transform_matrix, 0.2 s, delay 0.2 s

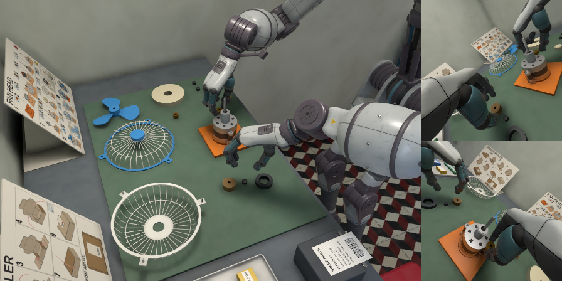R 552 -171 109, 0 0 -100, 95 32 0, 8, tips 21 38 154, 23 79 155, 9 54 93. L 582 83 103, 17 -12 -98, -82 53 -21, 44, tips 21 -26 153, 34 -90 154, 9 -90 154. Base. Camera 943 701 844, -28 -68 -68, -92 40 -2
right matrix: -0.324 0.946 -0.005 0.552 0.946 0.325 0.003 -0.171 0.004 -0.004 -1.000 0.109; gripper: 0.008; thumb: 0.021 0.038 0.154; index: 0.023 0.079 0.155; middle: 0.009 0.054 0.093
left matrix: -0.546 -0.819 0.173 0.582 -0.837 0.534 -0.116 0.083 0.003 -0.208 -0.978 0.103; gripper: 0.044; thumb: 0.021 -0.026 0.153; index: 0.034 -0.090 0.154; middle: 0.009 -0.090 0.154
base: 0.000 0.000 0.000

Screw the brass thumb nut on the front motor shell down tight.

right matrix: 0.162 0.987 -0.002 0.553 0.987 -0.161 0.009 -0.171 0.008 -0.004 -1.000 0.109; gripper: 0.000; thumb: 0.024 0.064 0.144; index: 0.027 0.054 0.147; middle: 0.009 0.054 0.088
left matrix: -0.546 -0.820 0.171 0.582 -0.838 0.534 -0.116 0.084 0.004 -0.207 -0.978 0.103
